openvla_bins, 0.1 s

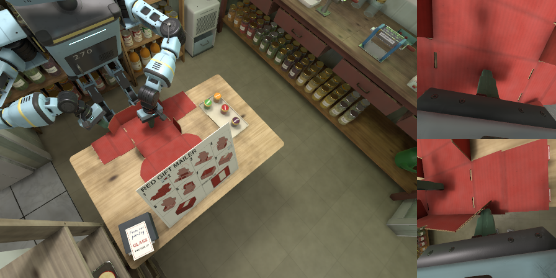R -481 -56 968, 40 44 80, -68 73 -7, 0. L -293 -72 1024, -18 55 81, -75 46 -47, 0. Base. Camera 950, 10 -40 -91

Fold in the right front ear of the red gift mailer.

135 128 126 129 129 127 0 128 128 128 128 128 128 0 128 128 128
